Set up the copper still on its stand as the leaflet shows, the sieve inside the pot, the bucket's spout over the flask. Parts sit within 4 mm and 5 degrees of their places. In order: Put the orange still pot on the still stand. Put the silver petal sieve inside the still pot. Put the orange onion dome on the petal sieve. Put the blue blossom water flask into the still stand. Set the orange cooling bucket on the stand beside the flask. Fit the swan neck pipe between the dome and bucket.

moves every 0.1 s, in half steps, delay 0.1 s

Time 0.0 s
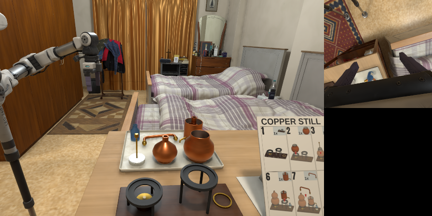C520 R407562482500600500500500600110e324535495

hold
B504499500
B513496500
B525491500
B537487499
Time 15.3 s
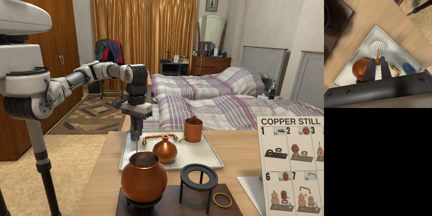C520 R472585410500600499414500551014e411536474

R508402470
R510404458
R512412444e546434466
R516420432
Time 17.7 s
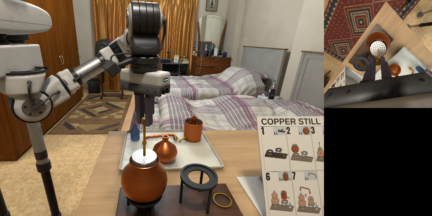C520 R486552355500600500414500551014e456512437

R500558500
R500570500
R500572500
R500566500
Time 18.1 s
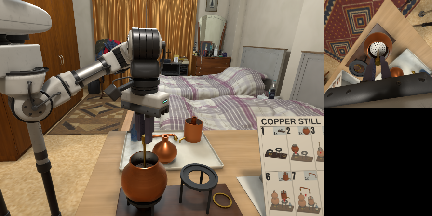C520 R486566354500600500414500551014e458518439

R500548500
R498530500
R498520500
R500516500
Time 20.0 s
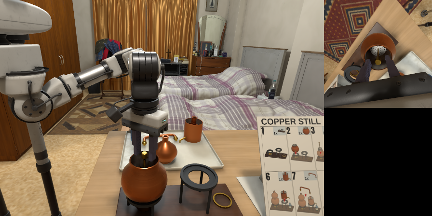C520 R486573355500600500414500551038e459522440

R514472562500484500500
R520498584500480500500
R522524594500478500514
R524538598500476500500
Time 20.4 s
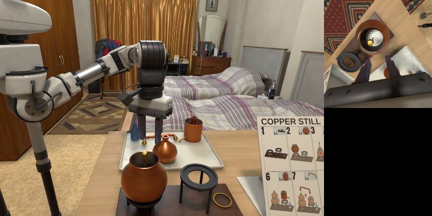C520 R489569368500600500409501540038e452520448

R524538598500476500500
R524534598502476500500
R524532598502476500500
R524528600500476500500
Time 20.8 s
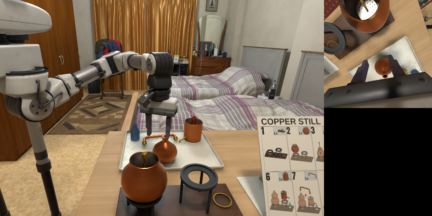C520 R495578392500600500402500521052e438527461

R524526600500476500500
R524526594502476500500
R522528582502480500500
R514532556500486500500
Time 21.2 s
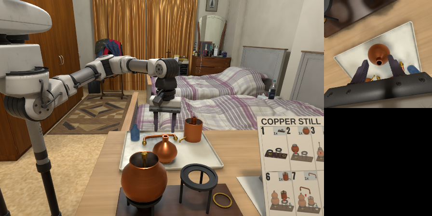C520 R500584412500600500400500504052e429532467

R506532532500492500500
R502520512
hold
hold
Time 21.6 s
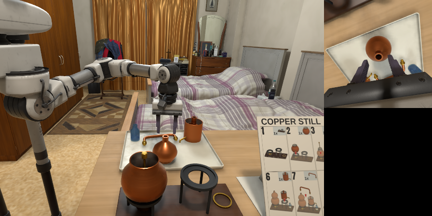C520 R501588416500600500400500501052e427534469

hold
R498512498
R498524498
R498530498
R498528500
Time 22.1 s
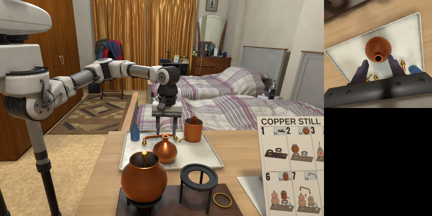C520 R500591416500600500400500501052e428536469

R500526500
R500522500
R500514500
hold
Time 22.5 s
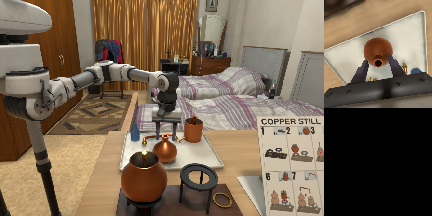C520 R500596416500600500400500501052e428538469

hold
R500500500500500500460
R500500500500500500460
R500500500500500500460
R500498500500500500460
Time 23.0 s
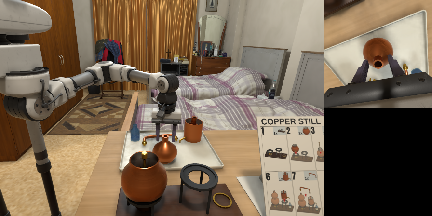C520 R500597416500600500400500501036e428538469

R500500500500500500464
R500500500
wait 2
R500478498
R500452496
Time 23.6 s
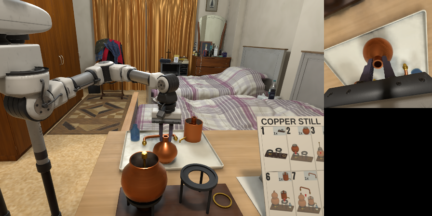C520 R500597416500600500400500501024e428537469

R496426484
R492410468
R488406450
R484412436
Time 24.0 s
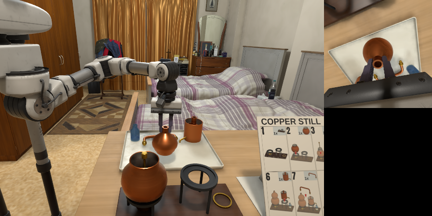C520 R499580411500600500400500501024e429528466

R482422426
R482426422
R482430418
R480432416
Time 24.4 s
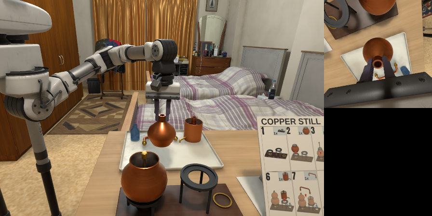C520 R496563395500600500400500501024e436518459

R478434414
R478436412
R478440410e548478446
R480446408e552484442
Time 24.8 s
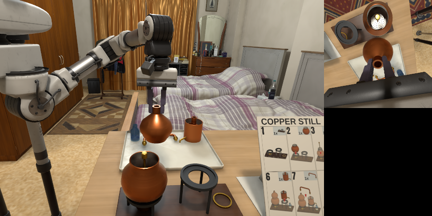C520 R491549377500600500400500501024e444510448

R480460406e548480440
R478476410e554496440
R482502436e544514460
R492524466
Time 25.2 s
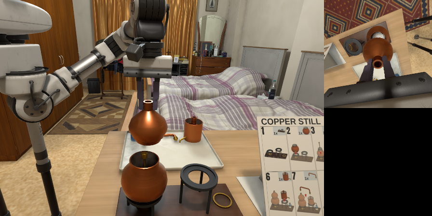C520 R486542357500600500400500501024e454509437

R498520490
R500506498
hold
hold
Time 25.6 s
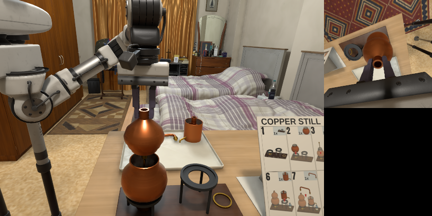C520 R486546355500600500400500501024e455510436

R500506500
R498514502
R498524502
R500530500
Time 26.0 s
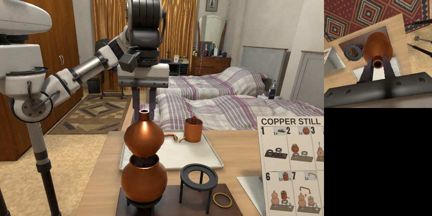C520 R486548355500600500400500501024e456511437

R500530500
R500526500
R500520500
R500516500
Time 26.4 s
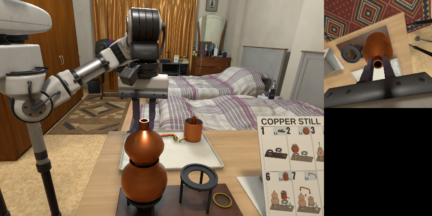C520 R486554355500600500400500501024e456513438

R500516500
R500514500
R500508500
hold
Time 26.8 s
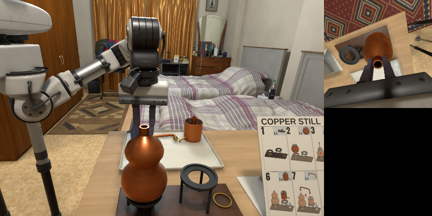C520 R486557355500600500400500501024e457515439

hold
R500502500500500500528
hold
hold
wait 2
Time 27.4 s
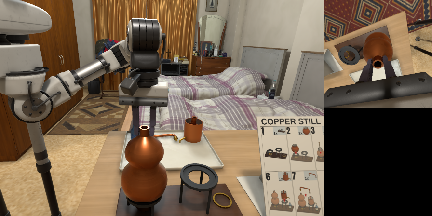C520 R486558355500600500400500501041e457515439

hold
hold
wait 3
R500478500
R498460504
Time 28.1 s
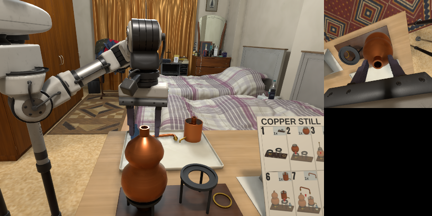C520 R486558355500600500400500501052e457515439

R492458530500496500500
R486470562500490500500
R482498584500488500500
R480526592500486500496
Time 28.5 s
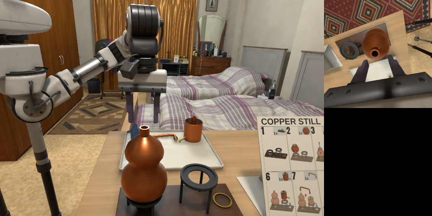C520 R485550361500600500400500497052e452513443

R480542594500486500500
R480546594500486500500
R478546594502486502500
R480546594502486502500e422536558
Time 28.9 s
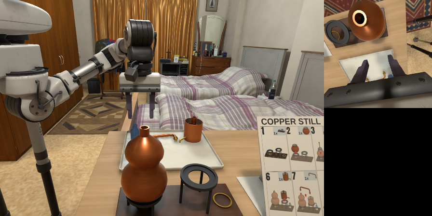C520 R480559384500600499401500486048e434523462

R480544594500486500500e404514550
R480542594500486500500e398508544
R478542596502486500500
R478542596502486500500
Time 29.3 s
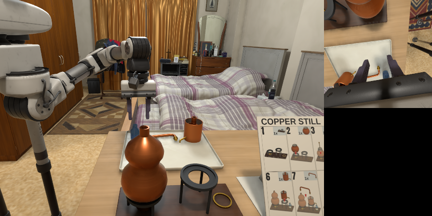C520 R476567401500600499403500477048e419525470

R478540596500484500500
R478536596500484500500e408504512
R478536598500486500500e406496506
R478536598502486500500
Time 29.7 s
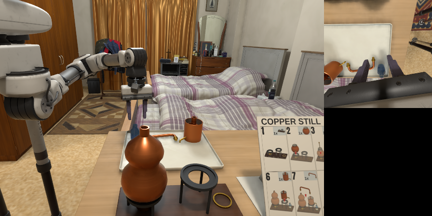C520 R470577425500600500406500465048e394531476

R480538598500486500500
R480538596500486500500
R480544588502486500500
R482548576502488500500
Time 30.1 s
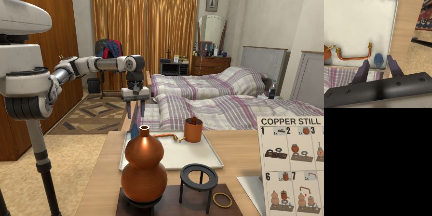C520 R466584443500600499410500457048e383536476

R490548550500492500500
R496540526
R500522508502498500500
R500508502
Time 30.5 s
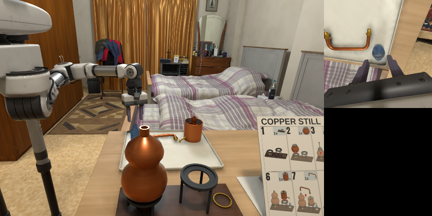C520 R464594454500600499413500451048e376542476

hold
hold
R498516498
R496532498500500502500
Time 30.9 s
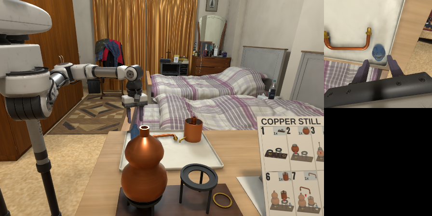C520 R464595455500600500413500451048e376542476

R496538500
R498532500
R500520500
hold
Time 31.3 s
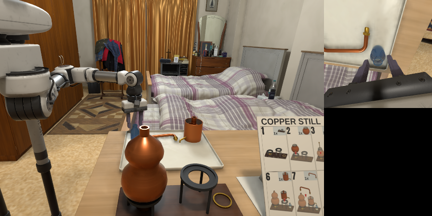C520 R463603454499600500413500451048e376546476

R500500500
R500498500500500500460
R500500500500500500460
R500500500500500500460
R500500500500500500460
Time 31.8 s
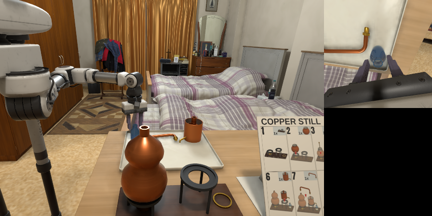C520 R463603454499600500413500451032e376546476

R500500500500500500468
hold
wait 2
R500476498
R506454494
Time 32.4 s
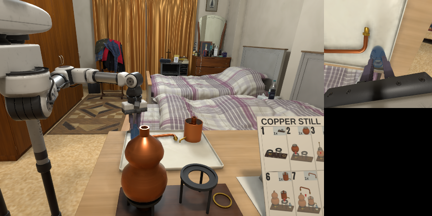C520 R463602454499600500413499451022e376545476

R526446470500494500500
R550452442500486500500
R566466424500482500500
R574478418500480500500
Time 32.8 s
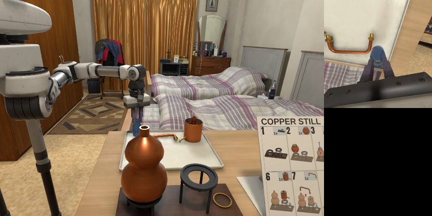C520 R470592446499600500417500445022e389538477

R576484416500480498500
R576486416500480498500
R576484416498480498500
R576482416498480498500
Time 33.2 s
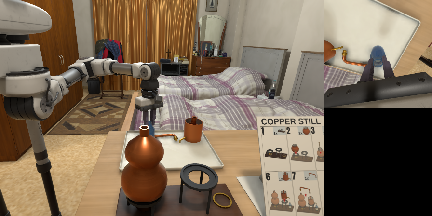C520 R484589431499600500424500434022e406534475

R576478418500480500500
R576476418500480500500
R576472420500482498500
R576470420500482498500
